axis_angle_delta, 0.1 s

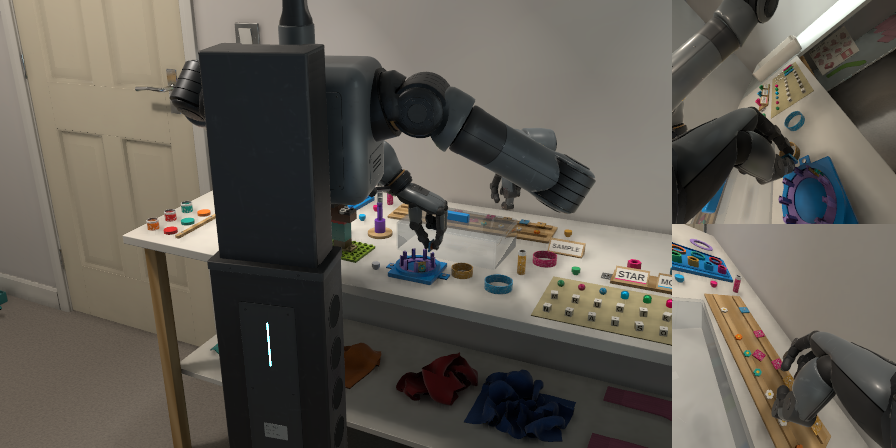R 548 -335 73, -2 12 -99, 93 37 3, 11, tips 17 27 107, 26 65 109, 6 44 74, -13 40 66. L 265 -211 82, 1 -14 -99, 1 99 -14, 0, tips 17 -36 124, 24 -55 125, 6 -45 63, -14 -43 56. Base. Camera -1179 -463 725, 88 29 -38, 30 -95 -3

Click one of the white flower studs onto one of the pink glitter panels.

right position: 0.3 -0.4 -2.5; rotation: -0.98 -0.20 0.05 5.6; thumb: 0.0 0.0 0.0; index: 0.0 0.0 0.0; middle: 0.0 0.0 0.0; ring: 0.0 0.0 0.0
left position: -0.2 0.0 -0.9; rotation: 0.65 0.36 -0.67 0.9; thumb: 0.3 -1.1 -0.3; index: -0.1 1.0 -0.4; middle: 0.0 0.0 0.0; ring: 0.0 0.1 0.1
base: 0.0 0.0 0.0
